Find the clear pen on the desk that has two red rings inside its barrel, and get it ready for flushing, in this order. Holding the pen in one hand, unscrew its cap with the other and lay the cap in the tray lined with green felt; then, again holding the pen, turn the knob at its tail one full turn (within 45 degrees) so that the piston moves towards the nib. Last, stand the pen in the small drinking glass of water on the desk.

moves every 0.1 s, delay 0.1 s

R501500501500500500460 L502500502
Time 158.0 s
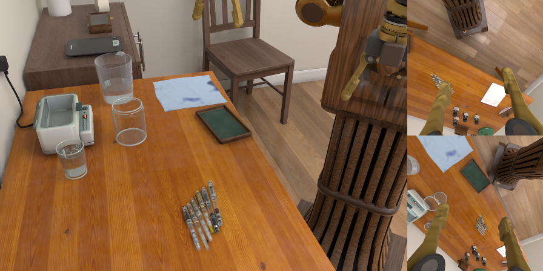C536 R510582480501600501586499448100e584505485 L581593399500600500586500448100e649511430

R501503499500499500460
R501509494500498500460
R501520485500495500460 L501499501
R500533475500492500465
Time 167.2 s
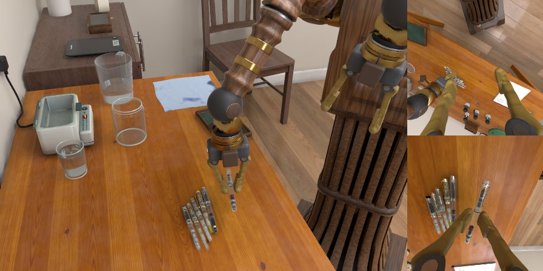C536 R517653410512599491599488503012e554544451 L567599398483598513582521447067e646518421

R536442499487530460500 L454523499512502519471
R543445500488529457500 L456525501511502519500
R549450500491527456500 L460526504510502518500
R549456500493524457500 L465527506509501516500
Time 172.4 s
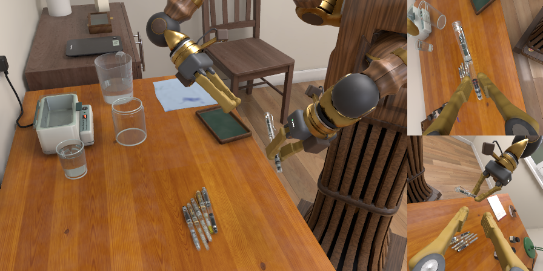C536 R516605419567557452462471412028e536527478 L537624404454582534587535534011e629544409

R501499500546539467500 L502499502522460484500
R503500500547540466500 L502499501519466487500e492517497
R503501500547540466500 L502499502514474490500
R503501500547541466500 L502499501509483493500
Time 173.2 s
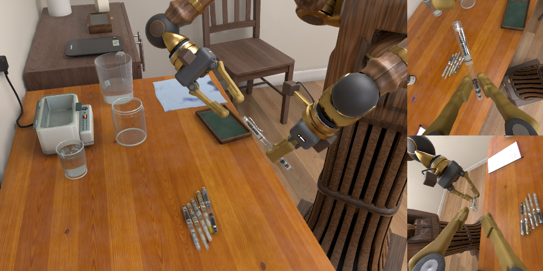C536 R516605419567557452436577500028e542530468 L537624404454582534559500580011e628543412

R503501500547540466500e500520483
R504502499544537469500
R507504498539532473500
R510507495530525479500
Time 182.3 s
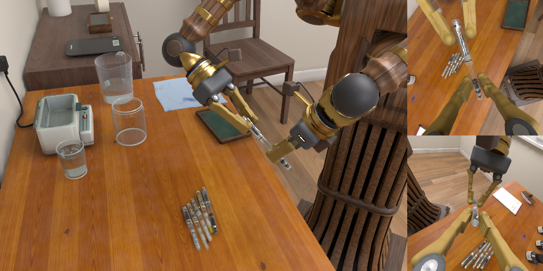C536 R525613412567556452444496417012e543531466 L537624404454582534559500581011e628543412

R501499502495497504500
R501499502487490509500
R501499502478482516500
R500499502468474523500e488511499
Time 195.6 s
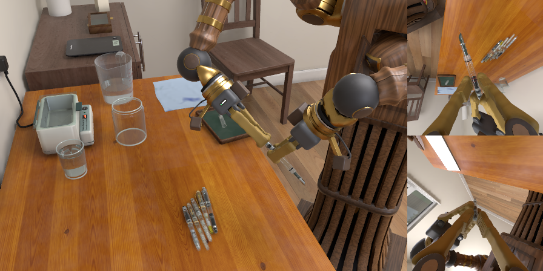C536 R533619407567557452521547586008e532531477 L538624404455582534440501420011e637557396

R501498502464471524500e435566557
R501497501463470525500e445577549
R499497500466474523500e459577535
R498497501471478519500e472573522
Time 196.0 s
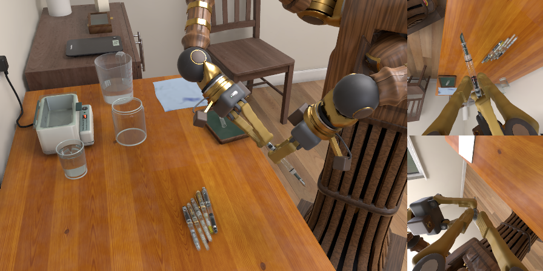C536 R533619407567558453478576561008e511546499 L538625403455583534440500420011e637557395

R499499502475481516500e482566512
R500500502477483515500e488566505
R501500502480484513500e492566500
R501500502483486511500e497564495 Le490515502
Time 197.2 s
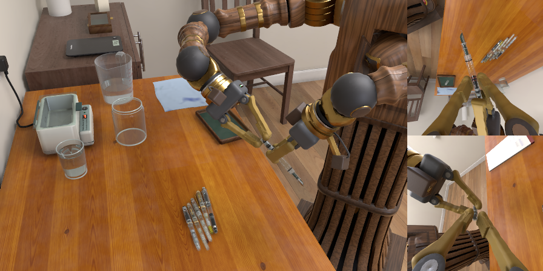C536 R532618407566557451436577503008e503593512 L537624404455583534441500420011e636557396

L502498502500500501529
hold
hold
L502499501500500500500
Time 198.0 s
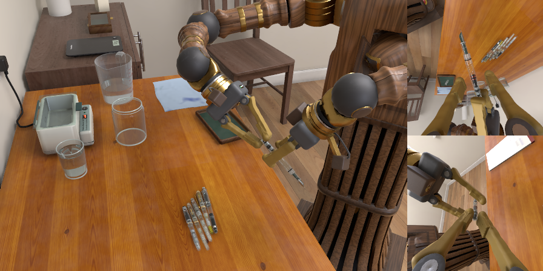C536 R533619407566557451436577503008e504594512 L537624403455583534440501420040e636557396

L507490499
L514481495
R500498502 L522475491
R495498503501502501500 L533471489e525493486
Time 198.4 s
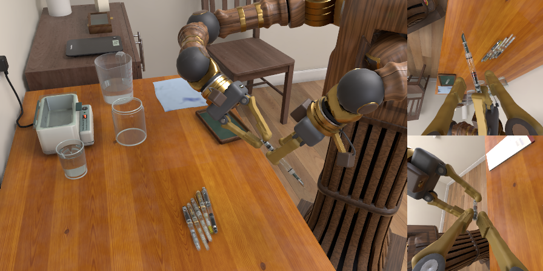C536 R532619407566557451436577503008e503594512 L539621402455583534441501420040e638555395

R487497506504504502500 L544472489
R474496511508508505500 L554475490
R461494515511512507500e499491496 L561479491
R449492519514516508500 L562482492
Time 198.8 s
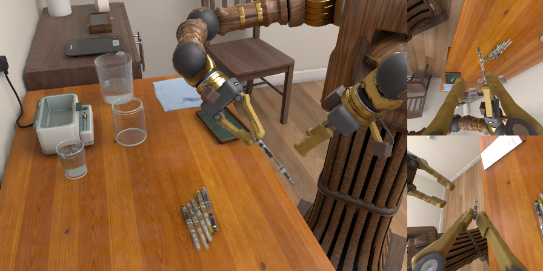C536 R527618409562561451435575511008e503592513 L553612398454582534441500419040e651547390

R442491521516518509500 L559484494
R439490523516520510500 L547488496
R437490523516521511500 L534491497
R437490524515522511500e499485489 L521495499
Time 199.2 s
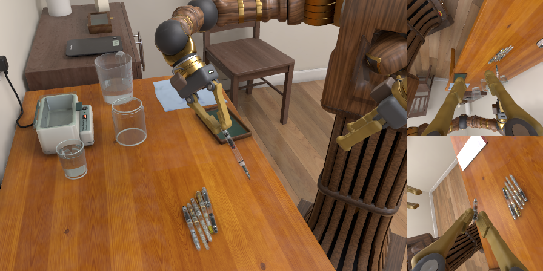C536 R509616415546575452432564536008e502586517 L570608396454582534441500419040e669541387

R437490524514522511500e500489488
R438491524513522511500
R438493523512522511500
R439495523511523511500
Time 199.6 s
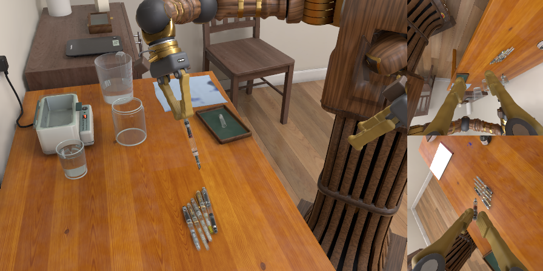C536 R488613423525586456438549561008e502581519 L574607395455582534441500420040e674540386

R440498523510523511500
R439501523509523512500
R438503524508524513500e501497480
R437504524507524513500e501500476
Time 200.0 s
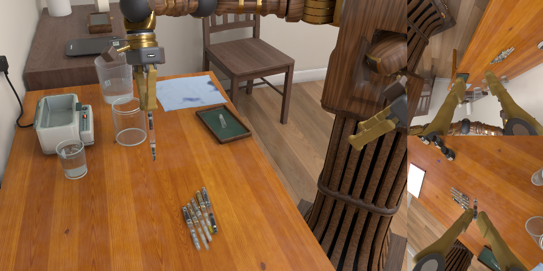C536 R468613430505593463451535580008e502577519 L574607395455583534441501420040e674540386

R438505524506524514500
R438505524505524514500
R438504524504524515500
R441503524503523514500
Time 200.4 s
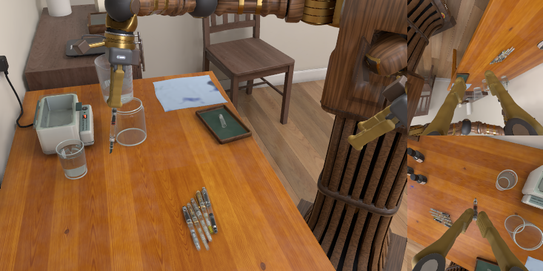C536 R448614437482594471470523593008e502576518 L574607395455583534441501420040e674540386

R446503522502521514500
R457502518501517511500
R470501513501512509500
R484501508500507506500
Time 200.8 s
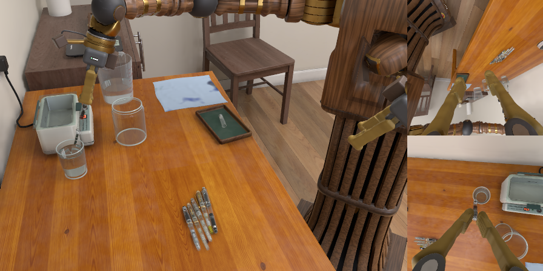C536 R430615444465591479490518598008e502575515 L574607395455583534441501420040e674540386

R494500504
hold
hold
R502499502500500500500
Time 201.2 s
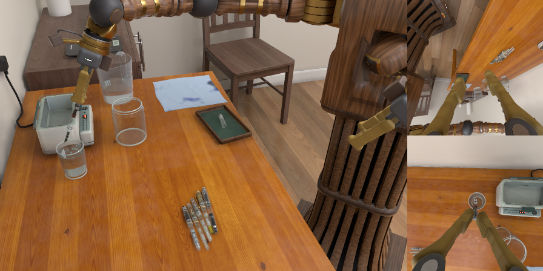C536 R427616445460590481493518598008e502575514 L574607395455583534441501420040e674540386

hold
hold
hold
R503505502
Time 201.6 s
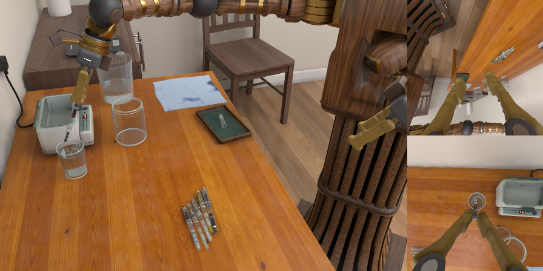C536 R427616445460590481493517598008e502575513 L574607395455583534441501420040e674540386

R502511503e501510477
R501521504
R501529504
R500535503
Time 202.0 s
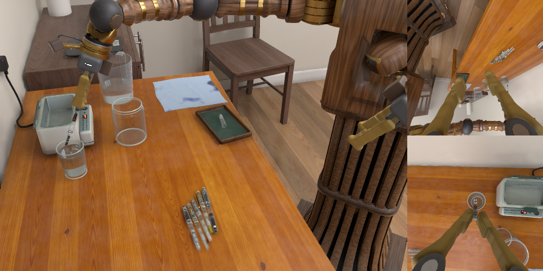C536 R427620445461590481493517598008e502577513 L574607395455582534441501420040e674540386

R500536502
R499535501
R499532500
R500526501
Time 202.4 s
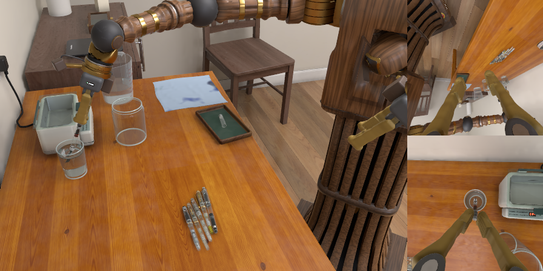C536 R425632445461590481493517598008e502581513 L574607395455583534441501420040e674540386

R500520501
R501513502
R502508501
hold
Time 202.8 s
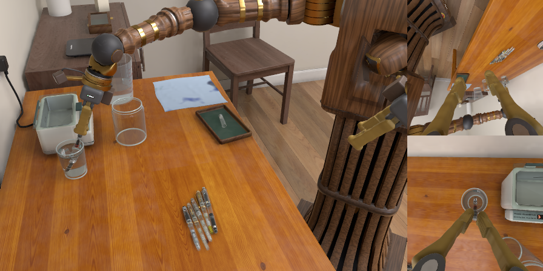C536 R424638445461590481493517598008e502583511 L574607395455583534441501420040e674540386

hold
hold
hold
R503500502500500500532
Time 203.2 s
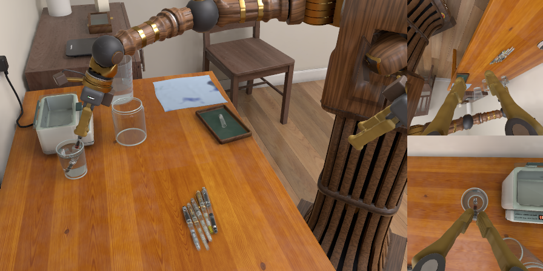C536 R424639445460590481493517598008e502584511 L574607395455583534441501420040e674540386

hold
hold
hold
hold
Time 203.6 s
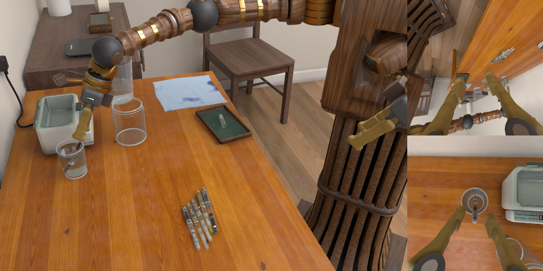C536 R424639445460590481493517598040e502584511 L574607395455583534441501420040e674540386

hold
R504497503
R506493504
R509486505
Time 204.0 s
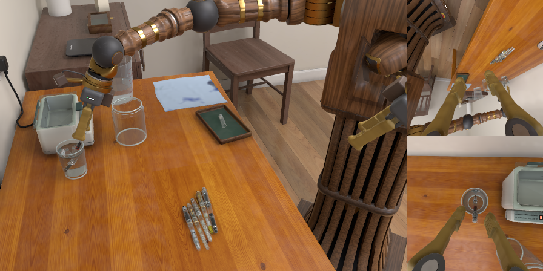C536 R425639445460590481493517598040e502584511 L574607395455583534441501420040e674540386

R513477507e500497494
R518467510e500496503
R524459513e498491508
R529454515e500489513
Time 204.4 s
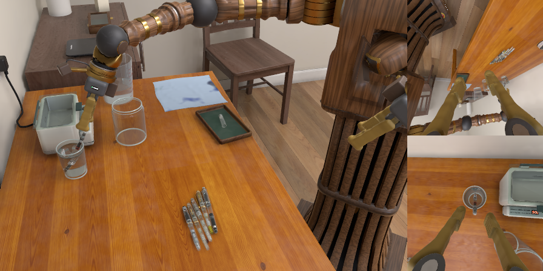C536 R428632447460590481493517598040e502582516 L574607395455583534440501420040e674540386

R532453516
R530457515
R524467513
R516478509
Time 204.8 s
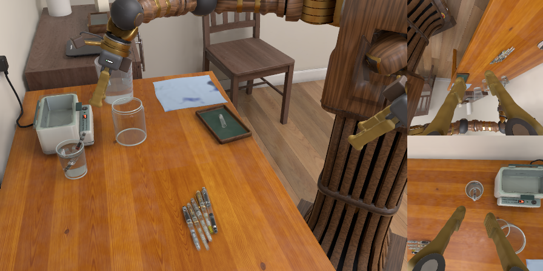C536 R437617451460589481493518598040e502578527 L574607395455583534440501420040e674540386

hold
hold
hold
hold
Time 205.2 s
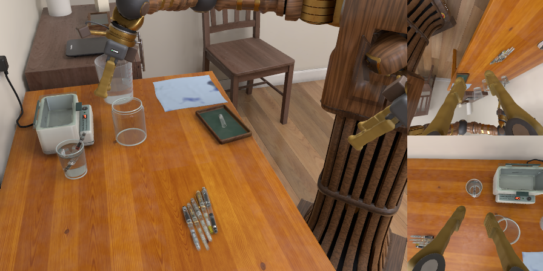C536 R440614452460590481493517598040e503576530 L574607395455583534441501420040e674540386

hold
hold
hold
hold
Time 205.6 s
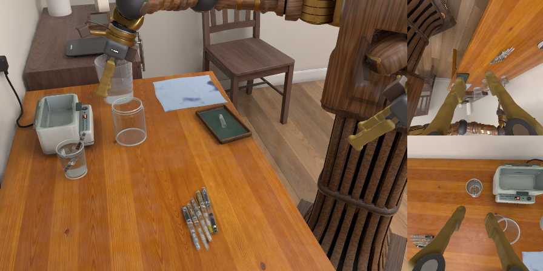C536 R440614452460590481493517598040e503576530 L574607395455583534441501420040e674540386

hold
hold
hold
hold
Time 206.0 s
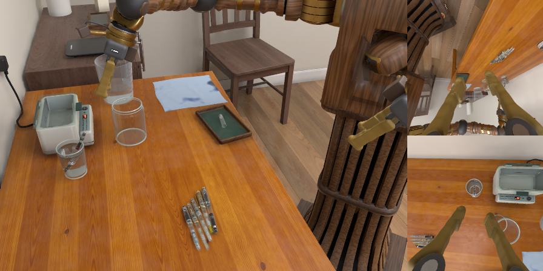C536 R440614452460590481493517598040e503576530 L574607395455583534441501420040e674540386

hold
hold
hold
hold
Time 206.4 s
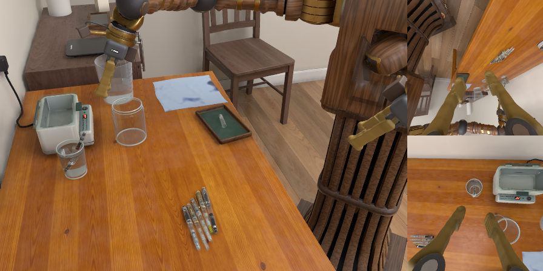C536 R440614452460590481493517598040e503576530 L574607395455583534441501420040e674540386

hold
hold
hold
hold
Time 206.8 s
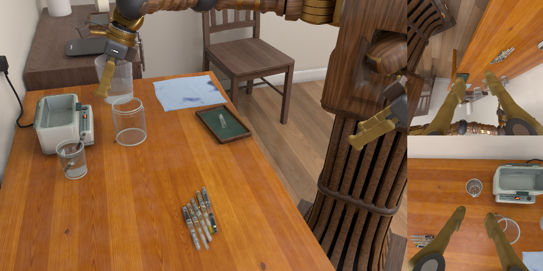C536 R440614452460590481493517598040e503576530 L574607395455583534441501420040e674540386

done
